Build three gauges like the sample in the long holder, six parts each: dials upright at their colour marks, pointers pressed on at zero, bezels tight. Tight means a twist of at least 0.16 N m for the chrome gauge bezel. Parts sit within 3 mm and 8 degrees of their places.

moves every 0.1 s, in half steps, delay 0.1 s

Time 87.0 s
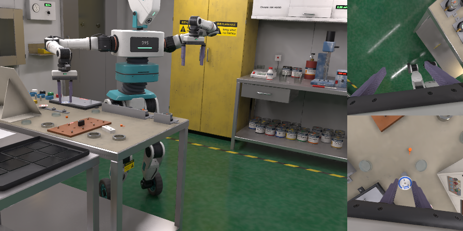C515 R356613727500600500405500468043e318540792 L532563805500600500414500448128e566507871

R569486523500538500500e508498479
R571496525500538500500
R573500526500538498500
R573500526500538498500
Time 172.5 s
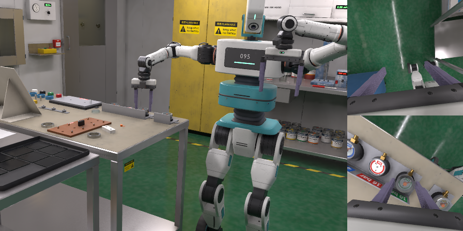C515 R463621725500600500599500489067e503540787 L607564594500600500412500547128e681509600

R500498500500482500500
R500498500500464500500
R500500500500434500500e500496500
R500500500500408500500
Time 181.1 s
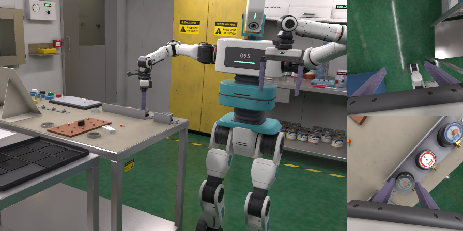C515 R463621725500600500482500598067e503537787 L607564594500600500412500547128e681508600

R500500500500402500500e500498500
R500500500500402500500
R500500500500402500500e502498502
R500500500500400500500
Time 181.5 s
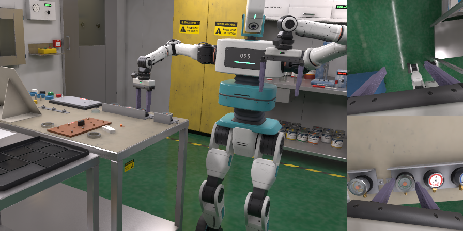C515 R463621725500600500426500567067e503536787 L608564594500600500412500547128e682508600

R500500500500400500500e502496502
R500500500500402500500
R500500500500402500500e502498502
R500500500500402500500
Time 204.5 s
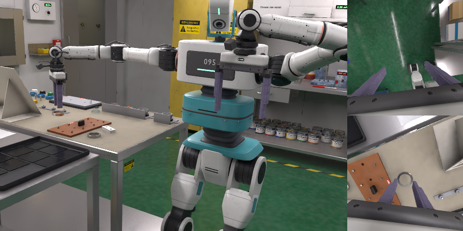C515 R364608681500600500449500586048e439538685 L552564505500600500415500553128e626508504

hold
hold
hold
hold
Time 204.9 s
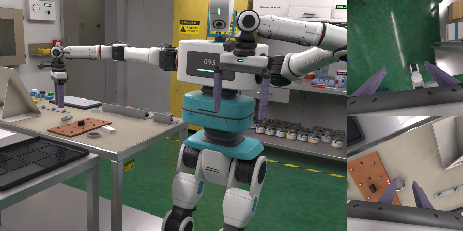C515 R362608676500600501448499586048e437538683 L551565501500600501415500553128e626509504

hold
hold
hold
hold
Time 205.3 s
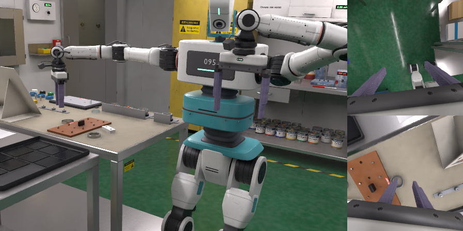C515 R363608679500600500449500586048e438538684 L551564503500600500415500553128e625508504

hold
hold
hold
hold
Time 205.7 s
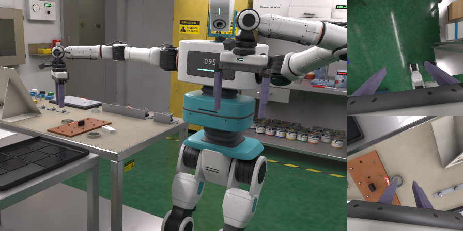C515 R363608679500600500449500586048e438538684 L551564504500600500415500553128e626508504

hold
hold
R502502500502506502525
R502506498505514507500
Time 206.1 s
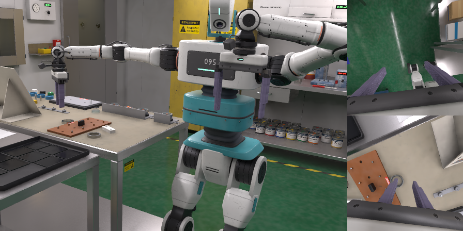C515 R363608679500600500449500586048e438538684 L551564504500600500415500553128e626508504

R504510499508520512500
R506512499507526516500
R506512499507530518500
R509512498507530520500
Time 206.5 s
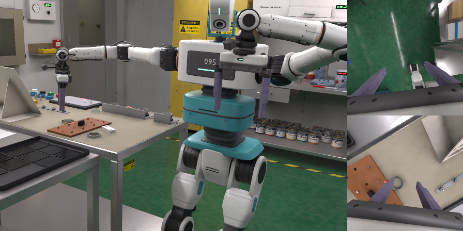C515 R364610679492600506462492592073e443538689 L551564504500600500415500553128e626508504

R509512498507528520500
R507512497505528519500
R507512497503530519500
R507512497502530521500e521504518
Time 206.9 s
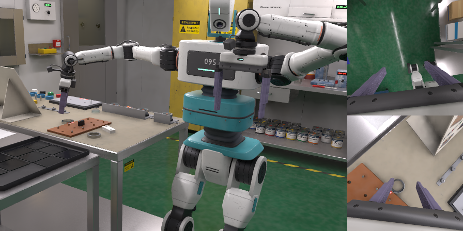C515 R365613678478597515489482598073e449537695 L551564504500600500415500553128e626508504

R507512497502528521500
R507512495502528521500
R509512498502528523500
R509510498500526522500
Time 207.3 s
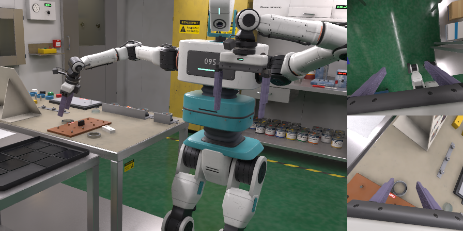C515 R367616678467592523513480597073e453537698 L551564504500600500415500553128e626508504

R507510497498526522500
R507512497498526524500
R507512497497526526500
R509510498497526526500
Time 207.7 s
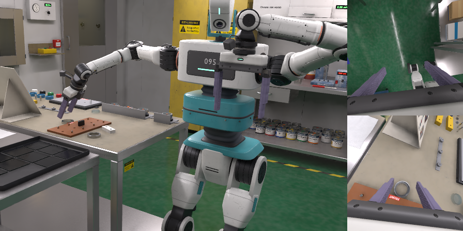C515 R369618677456585530535486592073e455536700 L551564504500600500415500553128e626508504

R509510498496524524500e503512505
R509510498496522524500e502514502
R506508499496518520500
R504506499497512514500
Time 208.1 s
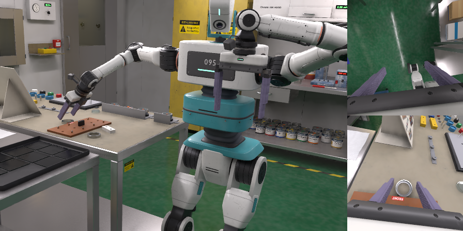C515 R371620677447577536553496585073e456538700 L552564504500600500415500553128e626509504

R502502498499506508500
hold
hold
hold
R500510502e491488494 Le502492498
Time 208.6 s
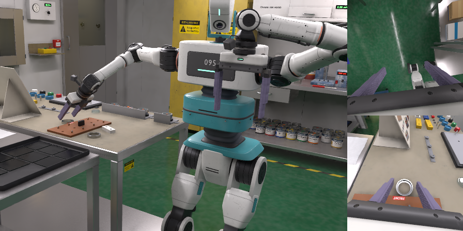C515 R371621676444574538556500583073e456539700 L551564504500600500415500553128e626509504

R500520502
R500524502
R500522500
R500514500
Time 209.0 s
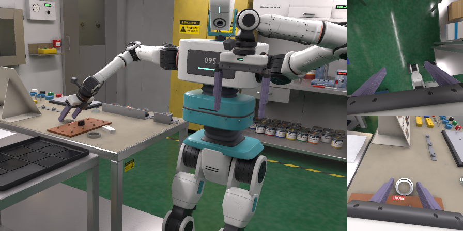C515 R371624677445574538556500583073e454538699 L551564504500600500415500553128e626508504

R500508500
R500504500
hold
hold
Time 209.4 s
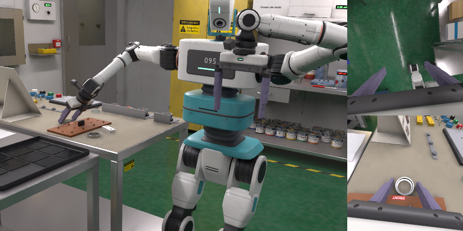C515 R371626677445574538556500583073e453538698 L551564504500600500415500553128e626508504

R500500500500500500475
hold
hold
hold
hold
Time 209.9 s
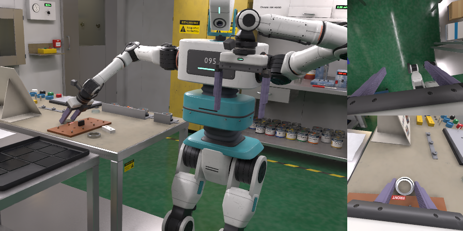C515 R371627677445574538556500583059e453538698 L551564504500600500415500553128e626508504

hold
R498480502
R496460501496502499500
R500460500485504493500
R503470496474506489500
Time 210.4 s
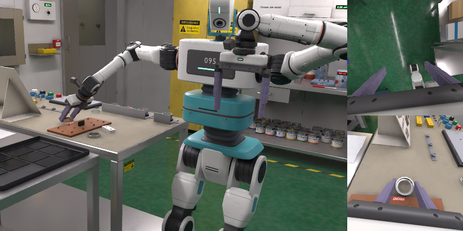C515 R370624677445574538556500583059e455537699 L551564504500600500415500553128e626508504

R503472492470508488500
R504472489468508486500e520508512
R503474482468508484500e515510509
R504476476470508484500e506512503
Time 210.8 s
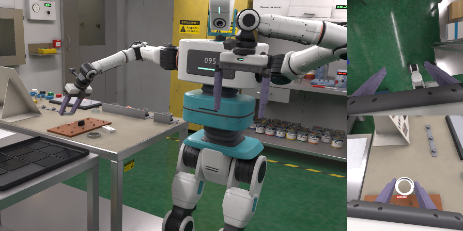C515 R371616675454586522562512578059e461537703 L551564504500600500415500553128e626508504

R505482470470508484500
R508486467470510484500
R507492463471510482500
R507496461471510482500
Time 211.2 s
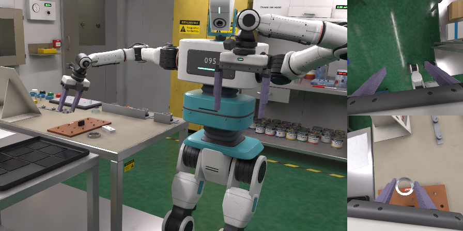C515 R372612670465593506568521571059e461540703 L551564504500600500415500553128e626508504

R508498459471508482500
R508500459471508480500
R508500459473510481500
R507500461473510481500e480514486
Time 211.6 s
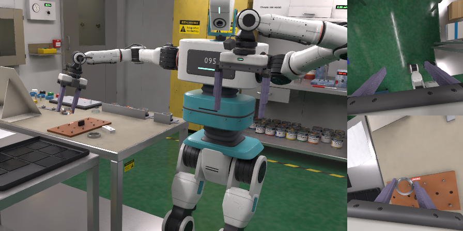C515 R374611660480597484576526559059e457542701 L552564504500600500415500553128e626508504

R509500461473510479500e477514483
R509500461473510479500e479514484
R507498461473508479500
R507496461474508477500
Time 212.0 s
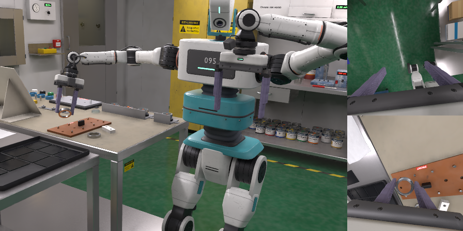C515 R376611651493594466585524548059e452544697 L551564504500600500415500553128e626508504

R509496461474508475500
R509498461476508475500
R507498461476508477500
R507496461476508475500
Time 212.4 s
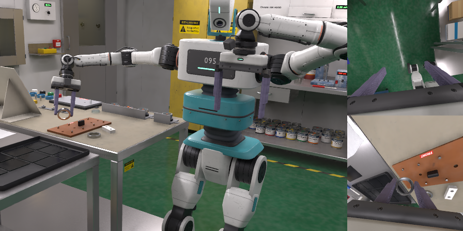C515 R378610643507585448591516538059e447545693 L551564504500600500415500553128e626508504

R507494461476508475500
R507494463478506476500
R505496472483504481500
R504496480488504488500
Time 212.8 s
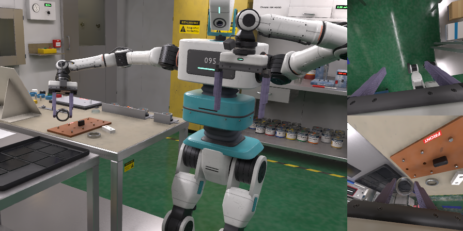C515 R379609634518572433595505531059e440545686 L551564504500600500415500553128e626508504

R504498491493502493500
hold
hold
B501500499
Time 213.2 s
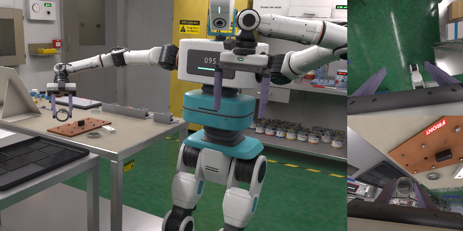C515 R380608632522567429596500529059e438544683 L551564504500600500415500553128e626508504

B501500492
R498500500 B500500478
R500500502 B500500463
R501500504 L498500502 B500500450
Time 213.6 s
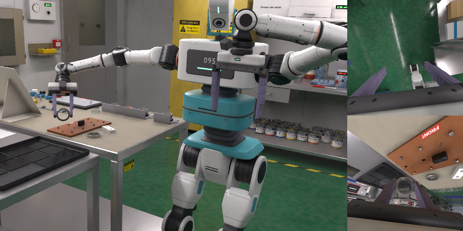C515 R380608636520567428596500527059e440544687 L548564504500600500417500555128e622508502

R499500504500502500500 B500500440
R500500502 L498500500 B500500433
B500500430
B500500432
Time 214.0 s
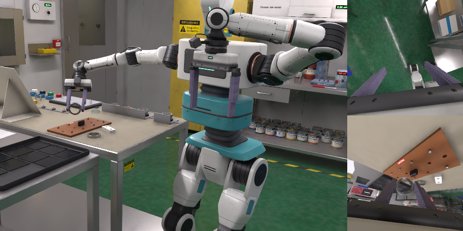C515 R387608668506567426600500508059e455544706 L529564507500600500428500569128e601508492

B500500437
B500500445
B500500456
B500500470
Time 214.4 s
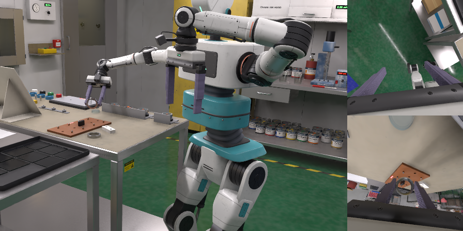C515 R401608699492567426599500489059e475544724 L508564514500600500443500582128e577508485

R498500498 L502500498 B500500486
R497500495500498500500
L502500498
hold
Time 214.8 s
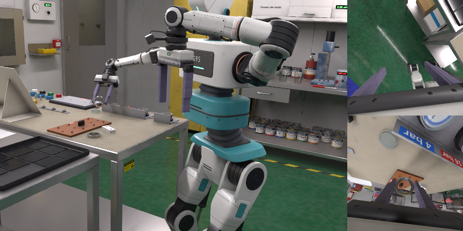C515 R406609708487567427599500483059e481544728 L503564517500600500447500585128e570508484

hold
R500516500
R500534500e481490492
R500546500e468484486
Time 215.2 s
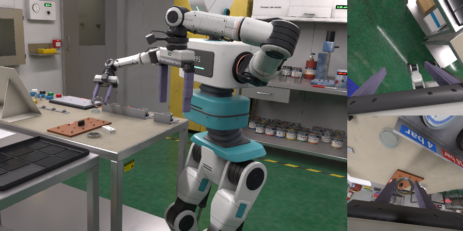C515 R405610707488567427599500484059e480544728 L503564517500600500447500585128e570508484

R500554502e459484478
R500546502502500500500
R500534502
R498522502
